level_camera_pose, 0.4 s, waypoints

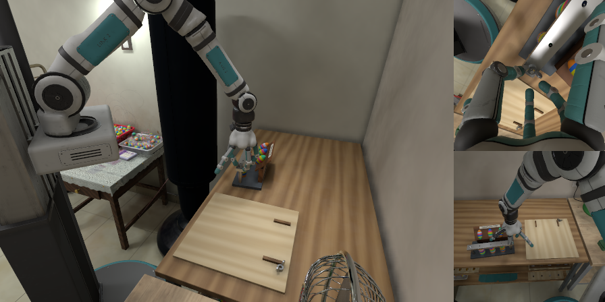R 61 501 845, 0 100 0, 84 0 -54, 37, tips 0 -26 147, 113 -37 129, 16 21 147, -15 22 146, -112 -37 129. Camera 612, 0 46 89, 100 -1 0
R515625461500600500584500446037t500500500i500500500m500500500r500500500l500500500

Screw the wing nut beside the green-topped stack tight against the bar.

R515620463500600500600500506024t500510497i498501502m495493497r504494498
